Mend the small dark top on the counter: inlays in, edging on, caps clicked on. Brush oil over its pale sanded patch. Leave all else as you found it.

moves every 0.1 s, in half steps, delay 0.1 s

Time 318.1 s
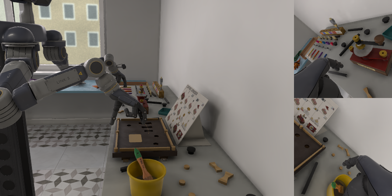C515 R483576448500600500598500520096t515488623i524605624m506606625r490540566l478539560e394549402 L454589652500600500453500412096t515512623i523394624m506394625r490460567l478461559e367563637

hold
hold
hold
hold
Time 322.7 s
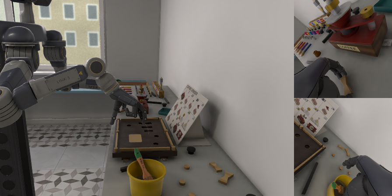C515 R483577447500600500598500519096t515488623i524605624m506606625r490540566l478539560e394549402 L454632650500600500452500412042t515482624i524425625m507425625r491460560l479460554e362578624

L509460404500524500500e499502498
L511464384500528500500e506504494
L510468376500530500500r499499499l500499499e513506495
L512472375500532500500e523508496
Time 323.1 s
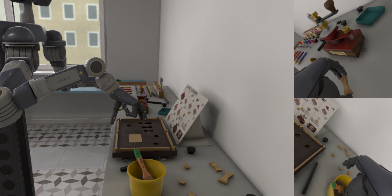C515 R483576447500600500598500519096t515488623i524605624m506606625r490540566l478539560e394549402 L456623632500600500438500421042t515482624i524425625m506425625r491459557l479459552e361578624

L517474374500532500500e536508495
L525476376498532501500r500499499l500500499e554506494
L536480379498530501500e571504491
L549484383500530500500e588500488
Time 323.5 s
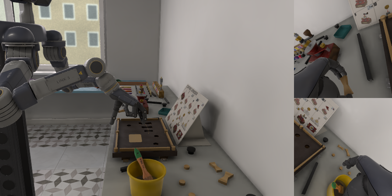C515 R483577447500600500598500519096t515488623i524605624m506606625r490540566l478539560e394549402 L460617604500600501421500439042t515482624i524425625m506425625r490458557l478458551e369580622

L559490387500530500500e599494483
L570494394499528498500e603486479
L579496398499528498500e606478470
L583498400499528498500e604472464
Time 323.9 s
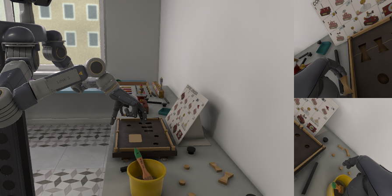C515 R483577447500600500598500519096t515488623i524605624m506606625r490540566l478539560e394549402 L476615576500600501408500460042t515482624i524425625m506425625r490458556l478459551e396577617

L584500402499526498500e600468457
L582500403499526498500e595464449
L580502407499526498500e585464443
L575508414499524498500e571466440
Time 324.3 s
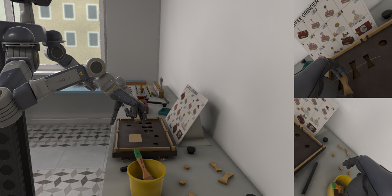C515 R483577447500600500598500520096t515488623i524605624m506606625r490540566l478539560e394550402 L492615557499600501403500477042t515482624i524425625m506425625r490458556l478459551e413572609

L562516431499520498500
L535526461499512498500
L513526487
L504514502
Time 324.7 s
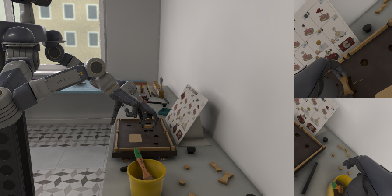C515 R483577447500600500598500519096t515488623i524605624m506606625r490540566l478539560e394550402 L505620541499600501400499491042t515482624i524425625m506425625r490458556l478459551e424567597

hold
L498500504
hold
hold
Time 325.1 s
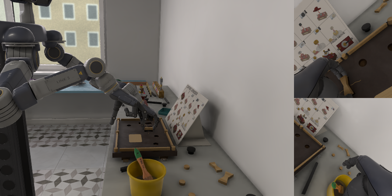C515 R483577447500600500598500519096t515488623i524605624m506606625r490540566l478539560e394550402 L505621541500600501400500491042t515482624i524425625m506425625r490458556l478459551e424567597

hold
hold
L498498504
hold
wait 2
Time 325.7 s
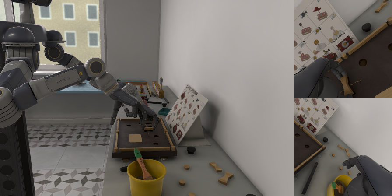C515 R483577447500600500598500519096t515488623i524605624m506606625r490540566l478539560e394550402 L505621542500600501400500491042t515482624i524425625m506425625r490458556l478459551e424567597

L498502501497500499500
L498504501
L499506503
L499506503
L498506501
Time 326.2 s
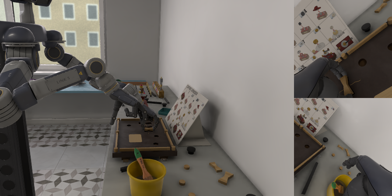C515 R483577447500600500598500519096t515488623i524605624m506606625r490540566l478539560e394550402 L506622542500600499400500491042t515482624i524425625m506425625r490458556l478459551e423568597

L498504501
L498504501
L497506502
hold
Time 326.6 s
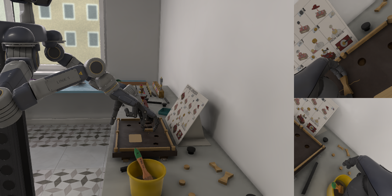C515 R483577447500600500598500519096t515488623i524605624m506606625r490540566l478539560e394550402 L506623541500600500400500491042t515482624i524425625m506425625r490458556l478459551e423568596

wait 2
L498502501t501488498i499506499m500506499
L498500501t500499500i500500501m500500501
Lt500501500i500498500m500498500
Lt500502500i500497500m500497500
Lt500503500i500496500m500496500
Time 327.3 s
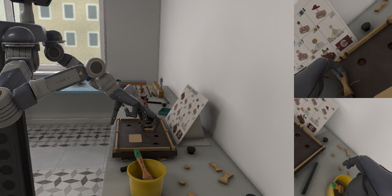C515 R483577447500600500598500519096t515488623i524605624m506606625r490540566l478539560e394550402 L506623541500600500400500491046t515485624i524424626m506424625r490458556l478459551e423568596

Lm500497500
Li500497500m500497500
L498498501
L498490501i500497500
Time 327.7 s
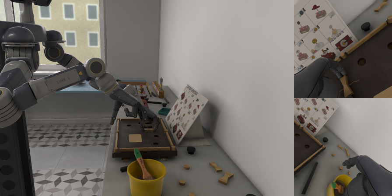C515 R483577447500600500598500519096t515488623i524605624m506606625r490540566l478539560e394550402 L506623541500600500400500491051t515487624i524421626m506420625r490458556l478459551e423568596

L499482503t500495500i500504500m500504500r500502510l501502509
L500480507499502503500t500487500i500512500m500512500
L498484508499502505500i500512500m500512500
L499492505499500505500t500490500i500506500m500510500l500500502
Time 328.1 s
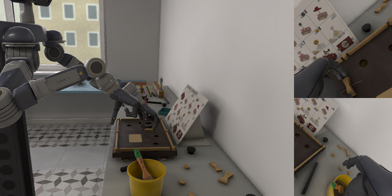C515 R483577447500600500598500520096t515488623i524605624m506606625r490540566l478539560e394550402 L506620542499600499400499492036t515479624i524428626m506428625r490460565l479461559e424567597

L499498503500500507500t500497500i500505500
Lt500497500
L499500503t501491497i499507498m500505498r500500499l500500499
L497504502t500498500i500501500m500501500r500500501l500501500
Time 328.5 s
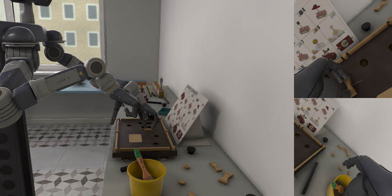C515 R483577447500600500598500519096t515488623i524605624m506606625r490540566l478539560e394550402 L506620542495600499400495492022t515472624i524435626m506435625r490460566l479461560e425566596

L497508502r500500501
L497512502m500498501
L495520503l500499500e499500498
L495528503e499502498
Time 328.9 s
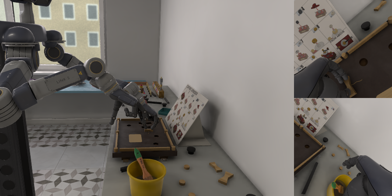C515 R483577447500600500598500520096t515488623i524605624m506606625r490540566l478539560e394550402 L506621542495600499400495492019t515470624i523437625m506436625r490460567l478462560e425566596

L493532504t500502500i501498500
L491536505t500502500
L487544505i501496501r500500499
L487546505m500498501
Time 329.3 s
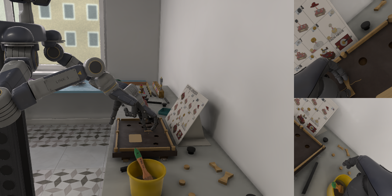C515 R482576447500600500598500519096t515488623i524605624m506606625r490540566l478539560e394549402 L506623542497600498400497492019t515471624i523438624m506436624r490460566l478461560e424567596

L489548504t500500501
Lt501492499i500500501m500502500r500500499l501500499
Lt501484496i499504499m500506498r500500497l501500497
Lt502479493i499507498m500509497
L490548506t502482495i499506499m500505498r500500497l501500497
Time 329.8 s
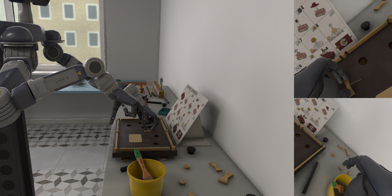C515 R482576447500600500598500519096t515488623i524605624m506606625r490540566l478539560e395550402 L506623542497600498400497492012t515466623i523438624m506440623r490460564l479461558e424567596

Lt500498500i500502501m500499501r500500497
L476548507t499517506i501492505m500491504r500500502l500500502
L475552508t499518505i502490505m500488504r500499504l500500502
L499500503500500500500t498520505i502489505m500488505
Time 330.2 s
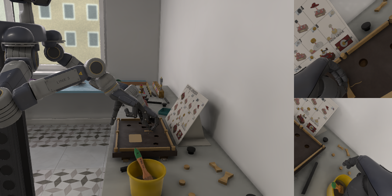C515 R483577447500600500598500520096t515488623i524605624m506606625r490540566l478539560e395550402 L507624542499600498400499492000t516456620i522443622m506443622r490460562l479461556e424567596

R504502502 Lt498520504i502489504m500489504r500500502l500500502
Lt499511502i502491503
Lt500502500i500501499m500499500
Lt500499500
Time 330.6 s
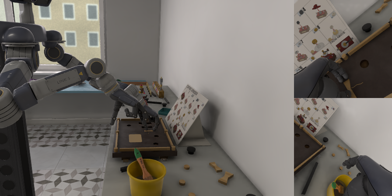C515 R483577447500600500598500520096t515488623i524605624m506606625r490540566l478539560e395550402 L508623542500600497400499492027t515475625i524432627m506433626r490460566l479461559e424567596

Li499502499m500502500
L494504501t500499500i499502500
L497500502i500501500m500501500
L491492501500500504500t501493499i500504499m500504499r500500499l500500499
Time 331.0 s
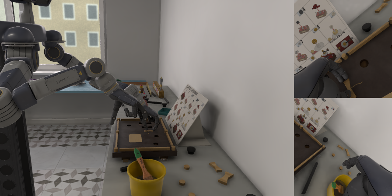C515 R483577447500600500598500520096t515488623i524605624m506606625r490540566l478539560e394550402 L508623542499600498400499492024t515473624i524435626m506433626r490460566l479461560e424567596

L484484500502498508500t500498500i500501500m500502500r499500500l500501500
L484486500504498507500m500501500
hold
L497502502i500499500
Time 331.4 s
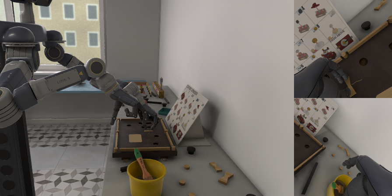C515 R483577447500600500598500520096t515488623i524605624m506606625r490540566l478539560e394550402 L505621542495600499401495491019t515470624i524436626m506435626r490460566l479461560e425566596

L499506503r501500500
L497512502
L497516502
L495522503
